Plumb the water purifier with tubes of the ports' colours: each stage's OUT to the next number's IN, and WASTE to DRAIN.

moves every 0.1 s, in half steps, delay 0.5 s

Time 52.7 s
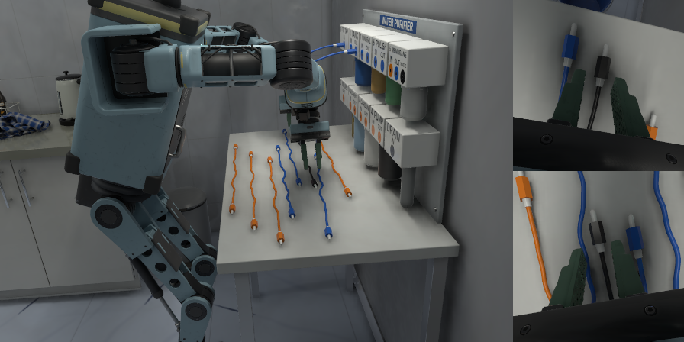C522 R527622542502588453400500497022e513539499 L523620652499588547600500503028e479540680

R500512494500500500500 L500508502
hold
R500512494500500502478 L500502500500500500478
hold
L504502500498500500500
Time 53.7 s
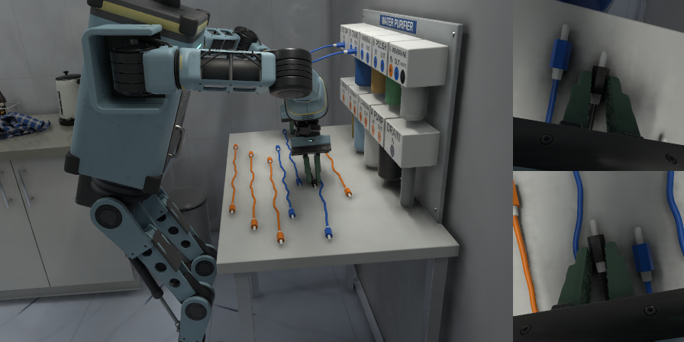C522 R527630538503589454400501496015e513543496 L524629656498588547600500503015e479544679

R494442502 L494444498
R496452502 L496452498
R498468502 L498470498
R498486502 L498486498
hold
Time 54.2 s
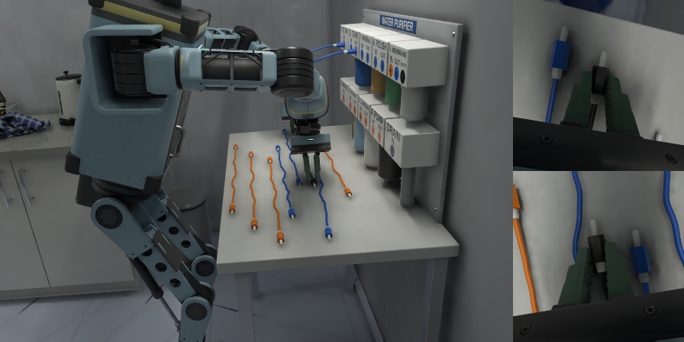C522 R527628537502589454400500496015e513542495 L525626656498589546600500503015e479543680

hold
hold
R498482488500490500500 L480510480494510494500
R496460474500478500500 L457520457488522488500
R495438462500466500500 L437524435484532482500
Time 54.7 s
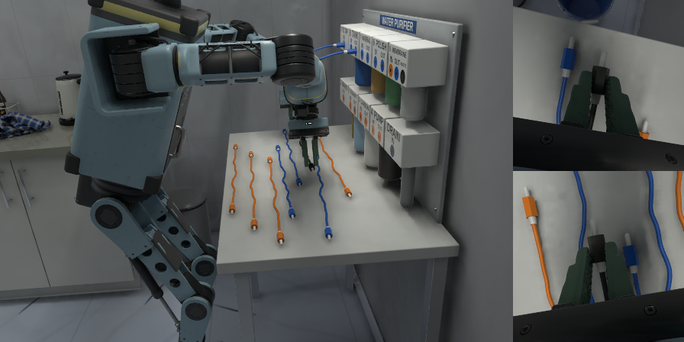C522 R526617538502589454400500496015e513535494 L523616655498589546600500503015e477538682

R493428452500458500500e493430442 L433522415480538480500
R499422444500454500500 L452506391478540480500
R505420438498454500500 L476488376480538482500
R509426438498458502500 L498474372484532484500e559508461
R511430440500460502500 L512464374486526486500e573500447
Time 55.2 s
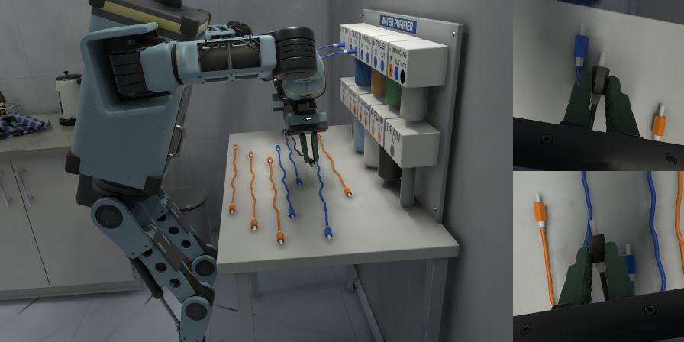C522 R525611534507589454401500485015e514532490 L518618649509591541600494493015e474539684

R513436444500462500500 L522458378488524488500e575498437
R515438446500464500500 L526456378488522488500e575496431
R515442450498464500500 L528458378488522490500e571494425
R517444454500466500500 L528458378488522490500e563494421
R521446458500468500500 L530458378488522488500e557492419
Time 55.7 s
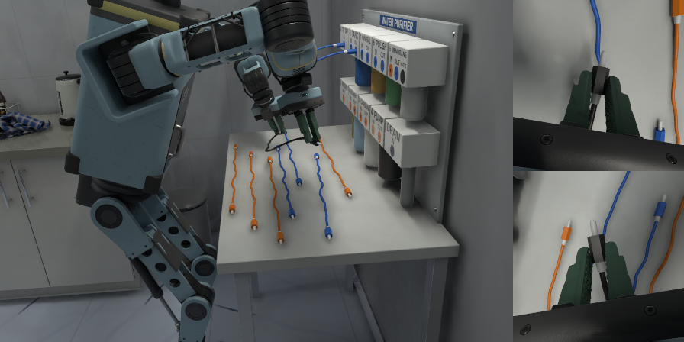C522 R526591519525588461416500446015e509514470 L510616619536591519589473463015e476543682

R523452462500468500500 L530462378488522488500e551494417
R525456466500470500500 L528466376488522488500e543496417
R528456470500472500500 L528466374488524486500e537494419
R532460475498472500500 L528468376488524486500e531496420
R532466477498474500500 L528472376486524488500e525500422
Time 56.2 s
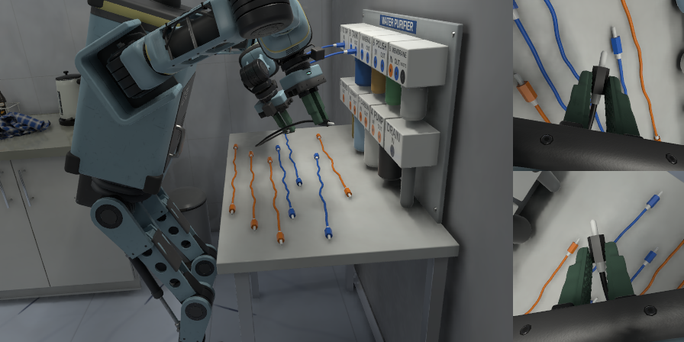C522 R531574505537588472439501421015e498504449 L517604586547588501576459450015e496541662

R532466481500476500500 L530474380486526488500e517502428
R530470482500476500500 L532478384486526486500e513502434
R528472484500476500500 L536480391486526486500
R526476484500478500500 L538484397486526486500
R524476486500482498500 L542490407486526486500
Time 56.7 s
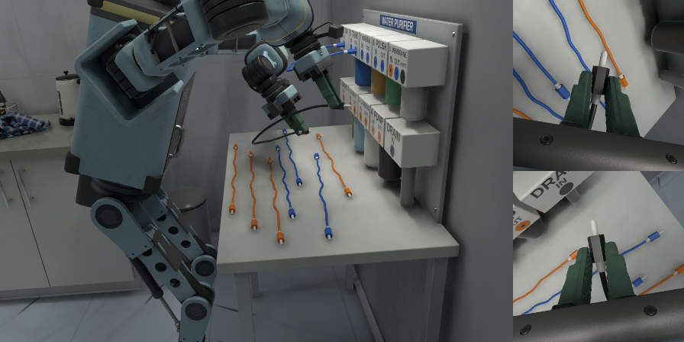C522 R538563497544588483463500407015e487503435 L525595552555581481559446440015e508540639

R520480488500482498500 L543494413488526486500
R516482488500484500500 L545498421488526486500
R514484488500486500500 L545500427486526486500
R514486490500486500500 L545502431486524486500e499514468
R514486490500486500500 L545502435488524486500e497510464
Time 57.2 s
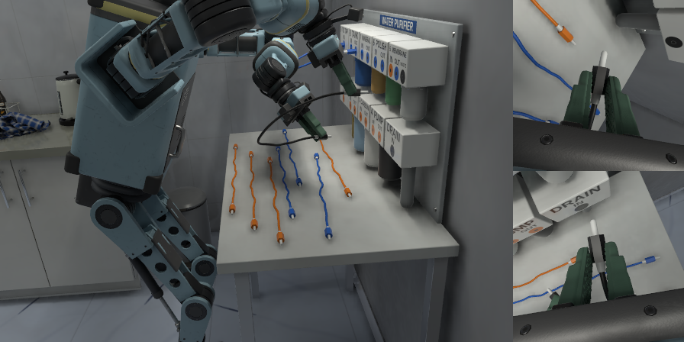C522 R546555492546588492484500401015e482504430 L534590522557570458536432436015e511540622

R512488490500488500500 L541502443490522488500e497510466
R508490492500490500500 L533502453490518490500e496510472
R504496496500494500500 L518506474494510494500
L508500494498504498500
hold
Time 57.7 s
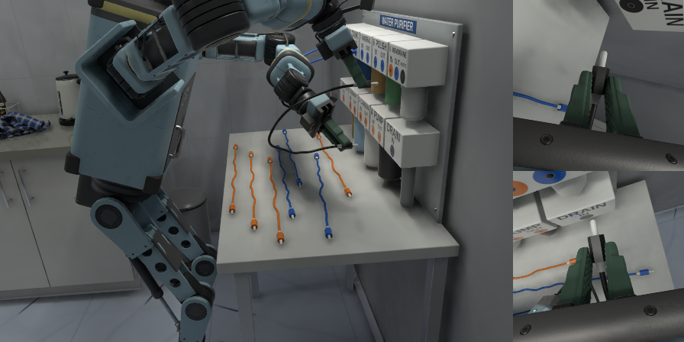C522 R551551489547588499498500400015e479505427 L546589500553557438512422439015e511544611

hold
hold
hold
L502502500
hold
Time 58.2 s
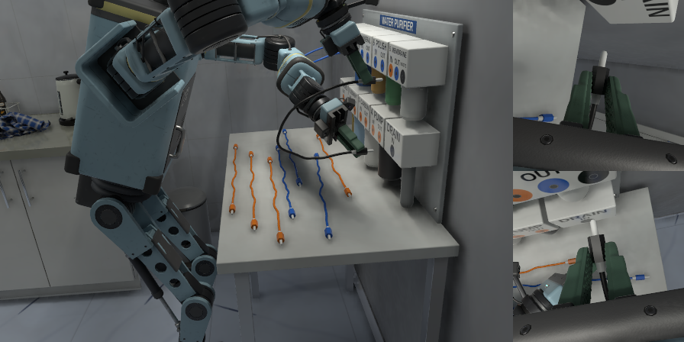C522 R552549488547588502504500400015e478506426 L552589492549550429501418443015e510546604

L500502500
hold
hold
hold
R524496490500498500500 L528508512
R546494483e510494510 L552514521
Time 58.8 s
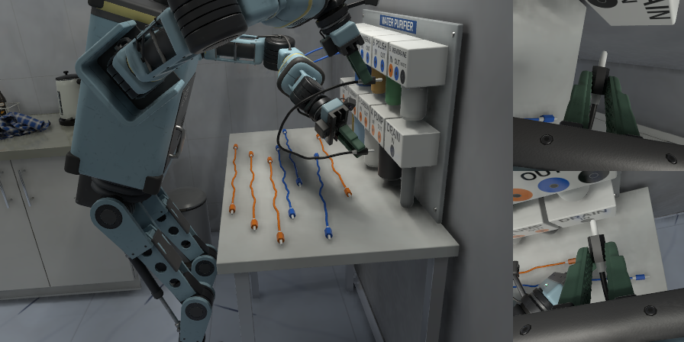C522 R552549488547588502504500400015e478506426 L552590492549550429501418443015e510546605

R546496487500498502500 L552510517
R532498495 L534504507
R518500500 L518500500
R514498500 L514500500
R522498500502500496500 L526500502500496498500
R530500500502500494500 L538500505500494496500
R522500498 L532502507
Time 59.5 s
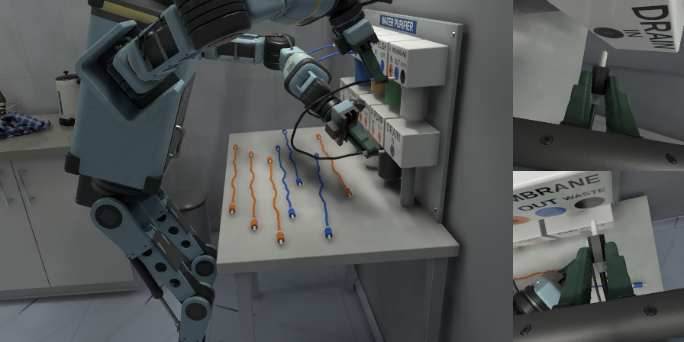C522 R559548485546589503506500400015e480505428 L560592495549550429501418443015e511545605

R516500498
L518502508502496498500
hold
hold
R520498498500502496500 L536500513500492498500
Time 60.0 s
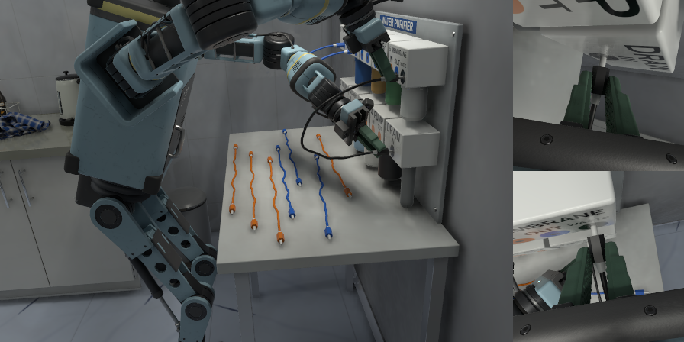C522 R564548486547588504506501400015e483505430 L565592495551549429500418443015e510544602

R528498496500504496500 L552500517502488498500
R536496497500504492500 L562500521502486496500
R542498497500502490500 L572500523502484492500
R540500497500502488500 L564500523502484492500
hold
L562500521
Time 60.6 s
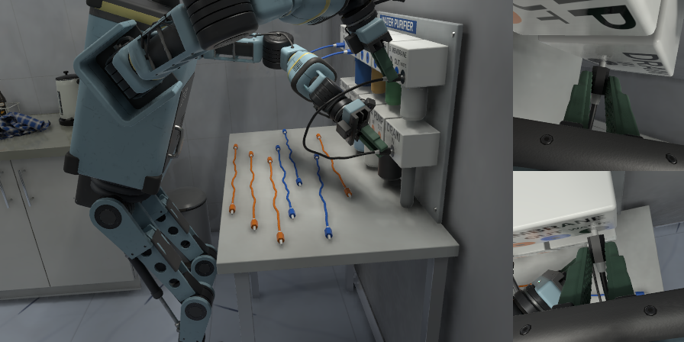C522 R565548486547588503506501400015e483505430 L566592495551549429501418443015e510544601

R536500497500502492500 L560500521500490494500
R536500497500502494500
L560500523
hold
hold
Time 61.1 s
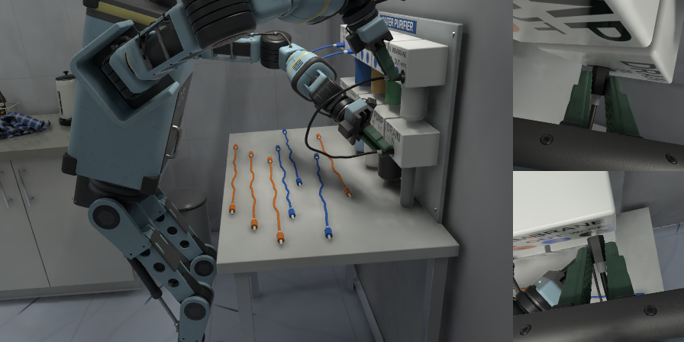C522 R565547485548587503505501400015e484506431 L568592495552550431502418442015e510543600

R532500499500502486500
R530500498500504482500 L560500523
R536500497500504484500
R542500497500502486500
R544500497500502486500
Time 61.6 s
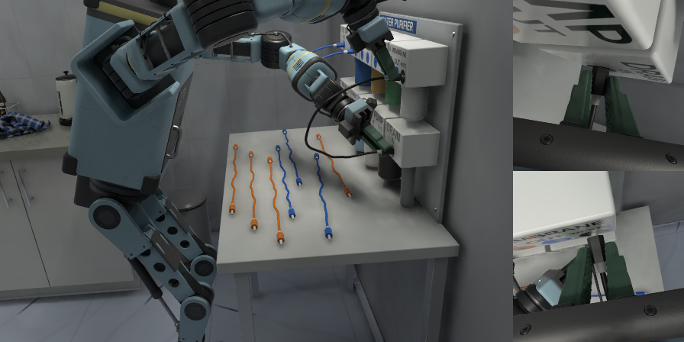C522 R565547485547588503505501400015e485506431 L568592495552550430502418443015e510543600

hold
hold
R536500497500502494500
hold
hold
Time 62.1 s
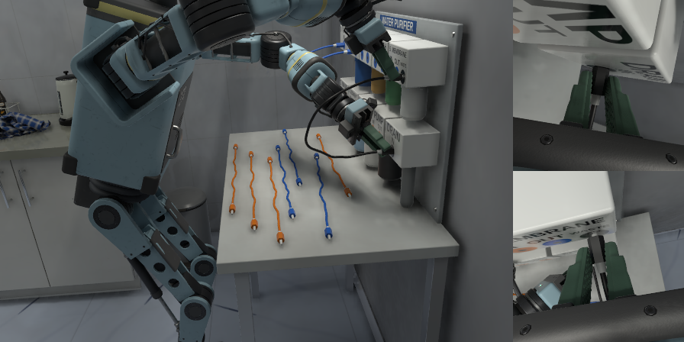C522 R566547486553585503504501400015e484506430 L568592495552550430502418443015e510543600

R530500496500502486500
R528500496500502482500
R534498495500502484500
R542498495500502486500
R542498495500502486500
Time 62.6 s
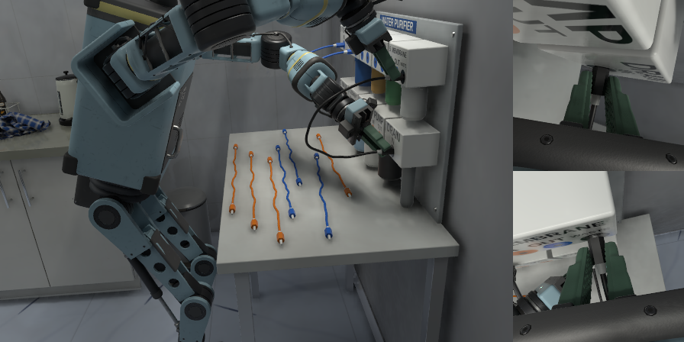C522 R566547486553585503504501400015e484506430 L568592495552550430502418443015e510543600

R542500495
R538500495
R536500495500502494500
hold
hold
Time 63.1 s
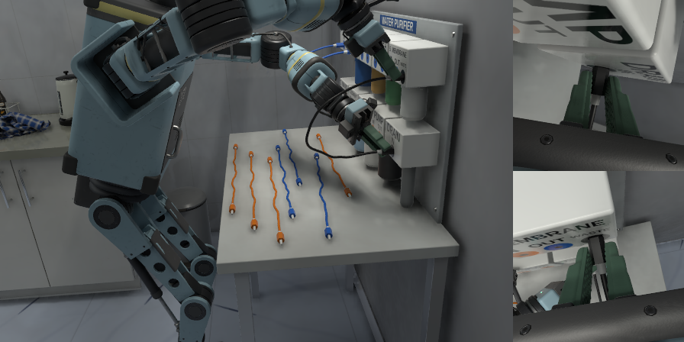C522 R567547486558581503504501400015e483507429 L568592495552550430502418443015e510543600

R518500498500502496500 L530500510502494496500
R502500500500500500500e488490494 L504500502500498500500
R498500500e490490496 L500500500500500500500
R500500500500500500510e500500500 L500500502500500500510
Re502504500
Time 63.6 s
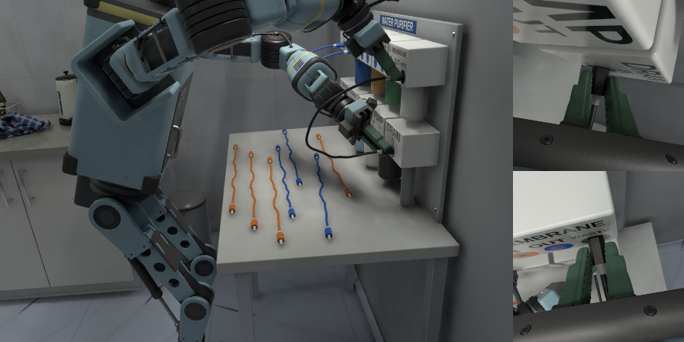C522 R567547486558581504504502400015e482507428 L568592495552550430502418443015e510543600

L500500500
hold
R496496500 L496498502
R480480500 L482488516
R462462499500500500503 L467478533500500500503
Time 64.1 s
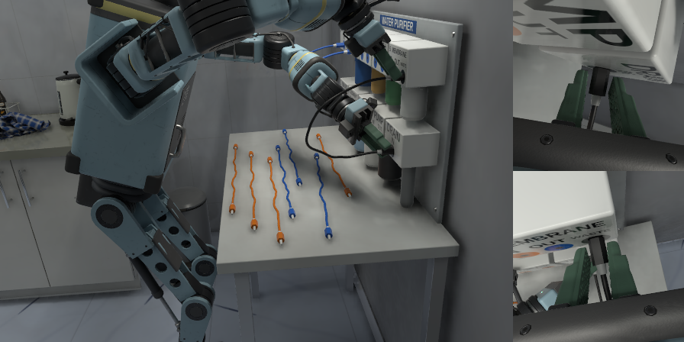C522 R567547486558582504504502400025e481506428 L568592495552550430502418443025e510543601

R448452501500504500500 L453472547502496502500e507488564
R438456503500510500500 L441474553504490506500e505484562
R428464507502522502500 L429484563510478512500e503484556
R422476511502534504500 L421494575514468516500e501482546
R422496525502540504500 L417506587518464520500
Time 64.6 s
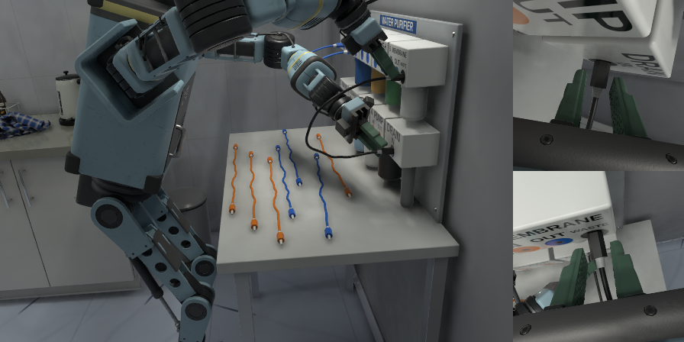C522 R564545485558581504504502400025e480506427 L565590497551550430502418443025e510544603

R425516537502542504500 L420514597518464520500
R433536543502542504500e537484539 L426526605518464520500
R445546547502544504500e549484551 L432534607518466520500
R459558545502544504500e553484559 L442542609516470518500
R471568544502544504500e553482569 L450548613514472516500
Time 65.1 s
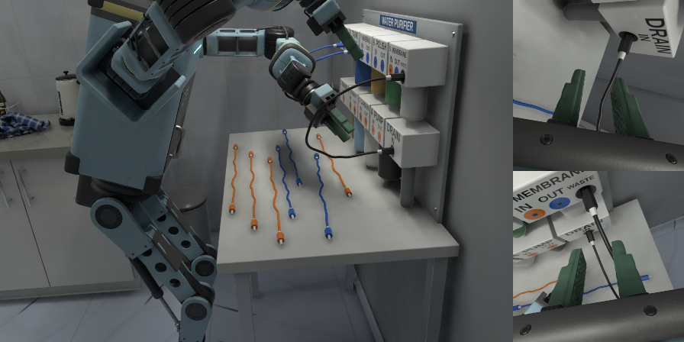C522 R546535487557582494485503401028e474501425 L547586514557560445521424438028e511540619

R483576540504544504500e553490573 L456552615514474514500
R493578536504544504500e553502571 L462552613514474514500
R499582534504544504500 L466558613514476514500
R503586532504544504500 L470558614512478514500e469516570
R507588532502542504500 L476556616512476514500e465512571
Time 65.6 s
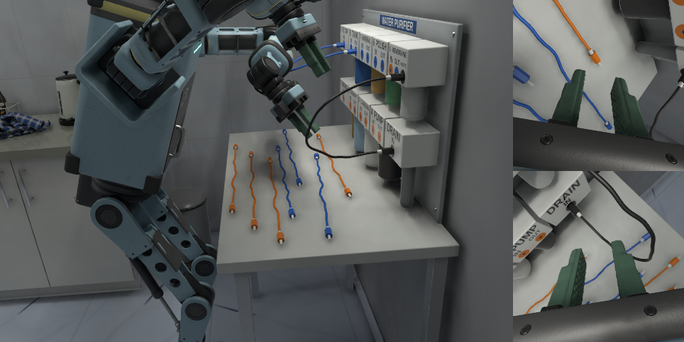C522 R530549500546584472444503417028e486495440 L527596546558578475553441440028e509540634

R513590532502542502500 L484554618514474514500e461510571
R519596532504540502500 L498550620516472516500e459506567
R523598532504538502500 L514542620516468518500e461496559
R530600530502534502500 L532534619518464520500e469488546
R538596529502528502500 L550522613520460520500
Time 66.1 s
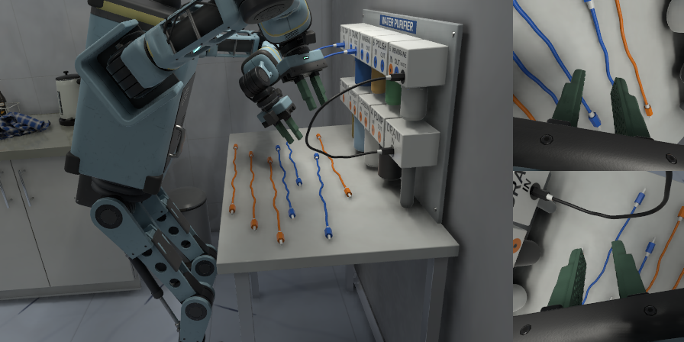C522 R529569508530586460417503444028e498498455 L519609573552585494571453447028e504544649

R542590527502524502500e521578544 L566510605522460522500
R544584523502518500500e515576542 L576502595522460522500
R544580521502514500500 L579496585522460522500
R544570519502512500500 L575492577520462520500
R534558515502510500500 L559494561516470514500
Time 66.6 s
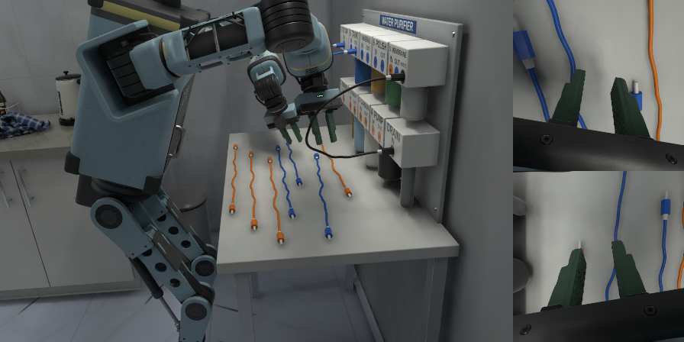C522 R535596517512587453403501476028e510514472 L522620606535592520590473466028e493545665

R524540510502508500500 L543496545510480510500
R512520506 L524496524506490504500
R504506502
L500500500
L500500500500500500500
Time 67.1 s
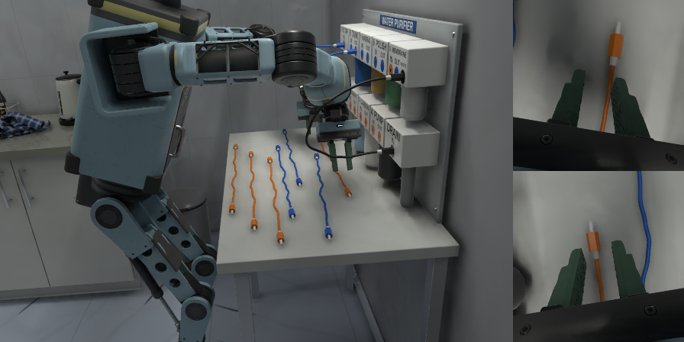C522 R546617523503588453400500493028e514533485 L541620629504590544600497498028e496542663

L500500500
hold
R500502500500500500494 L500504500500500500494
R498516492 L496518506500504500500
R496532486 L494532510500506500500
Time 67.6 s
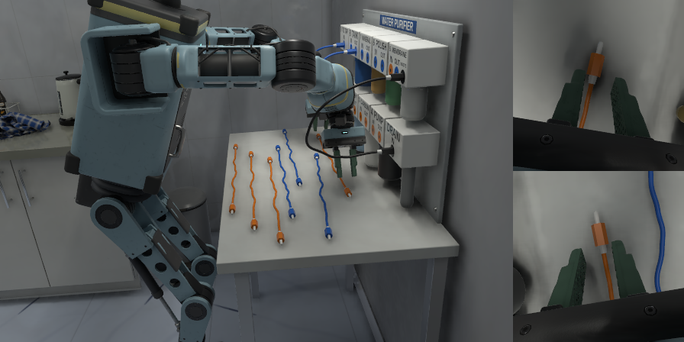C522 R548621524502588453400500495028e513538489 L545620633498588547600500505028e498542659

R498538482 L496536516
R500532482 L498534516500502500500
R500526486 L500526514
R502516490 L500516510
R502508494 L500508506
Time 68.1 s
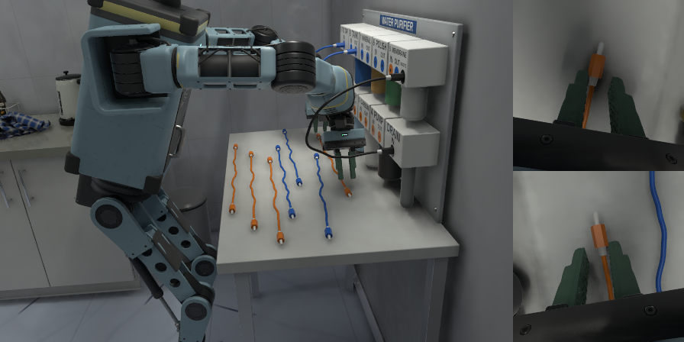C522 R548624523502588453400500495022e513539488 L545622634498588547600500503022e498543659

R500504498 L500504502
hold
R500502500500500500478 L500504500500500500478
hold
hold
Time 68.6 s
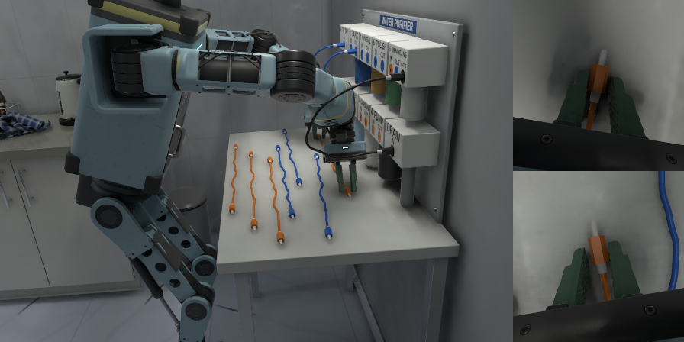C522 R548630519502588453400500495022e513543487 L545629638499588547600500502022e497546660

hold
R500498500 L502500500
R492486502 L500488500
R484468502 L498470500
R474450502 L496450498
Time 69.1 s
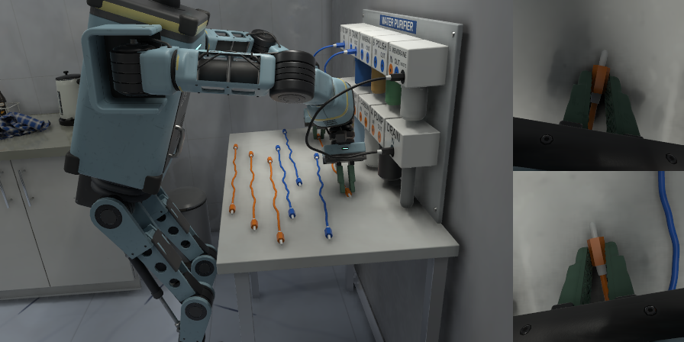C522 R548631519502588453400500495015e513544487 L544629638499588547600500502015e497546660

R468442501 L494442496
R474452502 L496452496
R482470502 L496470498
R492486502 L498486500
hold
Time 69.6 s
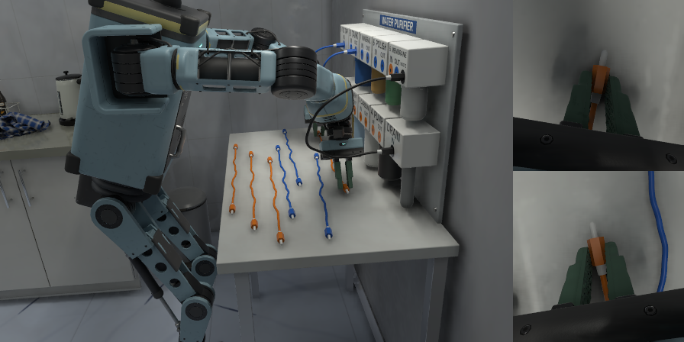C522 R546626519502589454400500495015e513541485 L544625637499589547600500502015e496545661

R500500500
hold
R500498504500498498500 L500500502500502500500
R504488522504488496500 L496508524498512498500
R509474542508478492500 L487516550496524496500
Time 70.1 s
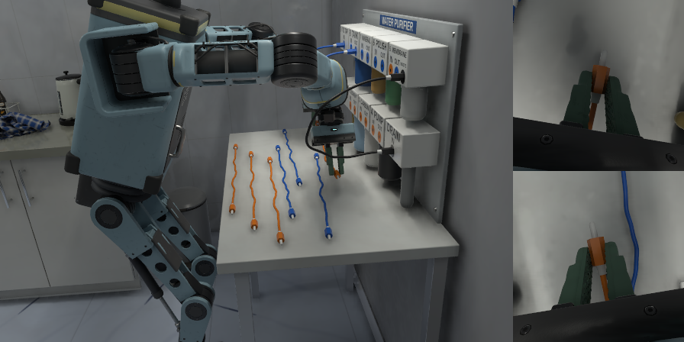C522 R541617520502589453400500495015e513534481 L543616637499588547600500502015e495540664

R511460564510466488500 L479522572494536494500
R513452580514458486500 L475522580492546492500e419490579
R513456586516456486500 L471510572490548492500
R513464586516454484500e498470520 L465494555492550492500
R511474588516454484500 L461478537492550492500
R509478590516454484500 L462466519492550492500
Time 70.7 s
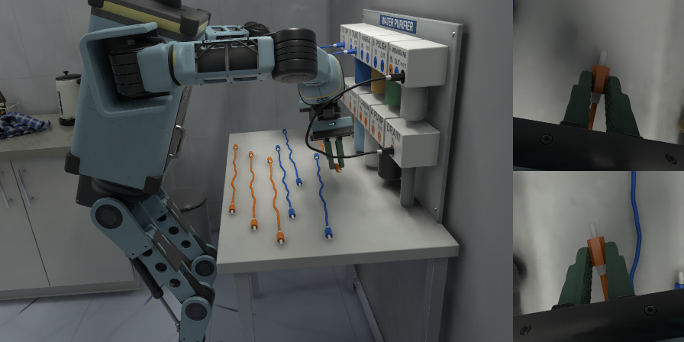C522 R542612528514590459402506480015e513530483 L541619646509589544599497485015e487540673

R507486592516454484500 L466458505492548492500
R504488594516452484500 L474454492492548492500
R503490592516454484500 L492454476490550492500
R502490594518454484500 L513456462490550492500
R502492594518454484500 L539458445492548492500
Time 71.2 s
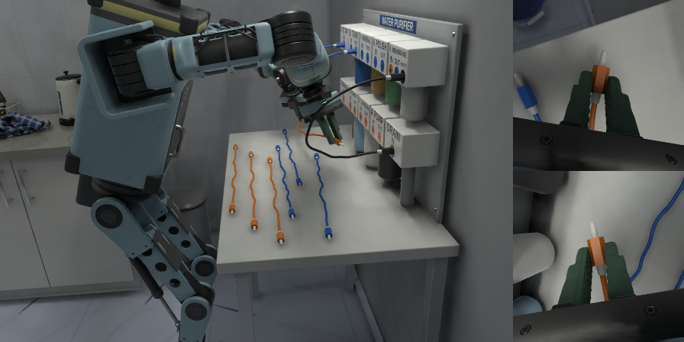C522 R545603550537591482418522447015e513524488 L533617659532591528584487447015e466537689

R503494592516454484500 L557462431492548492500
R505492588516456486500e500510522 L565466423492544492500
R507488584516458486500 L563466425492540492500e560480481
R511480580514462486500 L553466431494536494500e554480481
R515474574512466488500 L543468439496532494500e546486481
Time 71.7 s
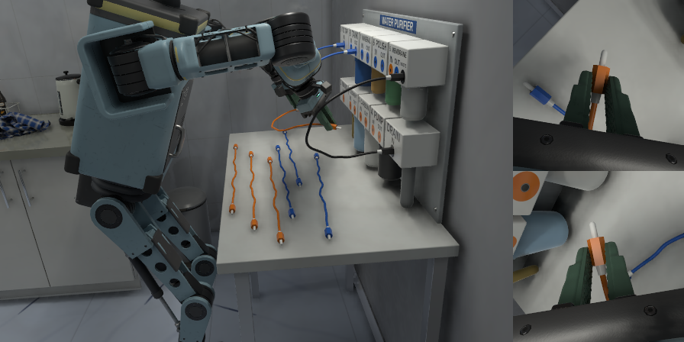C522 R545600575551585515452543423015e513525494 L531605653547588503550476417015e446535696

R515474562510472492500 L529478450496526496500
R515476548508478492500 L521480462496520496500
R510484526 L510488480
R504494508
L500500500
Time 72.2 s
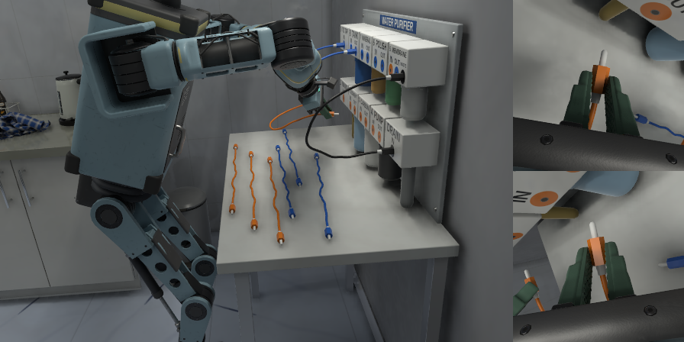C522 R547596598549574546490558419015e513528500 L546595634549584478514468406015e459531692

L500500500
R502502498 L502500502
R512506492500498500500 L516500508
R522508484 L528502514
R528506488 L532502511
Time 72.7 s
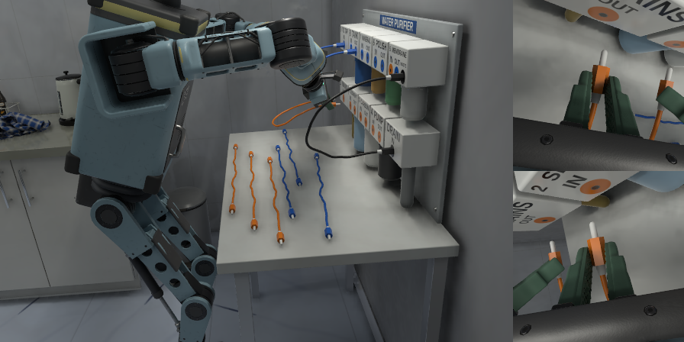C522 R550592607546569556503561421015e512528504 L550592627548583471502466406015e465530689

R526502494 L528502504
R518500500 L520500502
R516500500 L514500502
R526500498500502498500 L522498500500500498500
R536500497500504496500 L530498500500498494500
R528500496 L524498502
